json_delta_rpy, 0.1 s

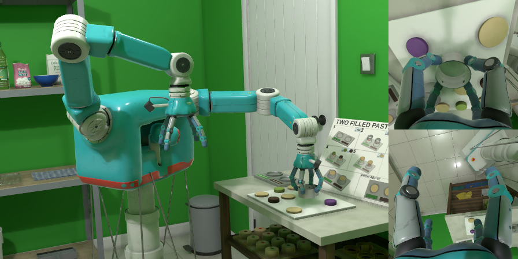R 354 -226 303, 0 0 -100, 0 100 0, 126, tips 0 -73 123, 72 0 123, 0 72 123, -72 0 123. L 539 250 66, 0 0 -100, 0 -100 0, 55, tips 0 34 123, 34 0 123, 0 -35 123, -34 0 123. Base. Camera 1106 -1320 531, -54 83 -14, 84 54 -5

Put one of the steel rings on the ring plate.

{"left": {"position": {"x": -12.0, "y": 15.6, "z": 4.0}, "grip": 0.32}}
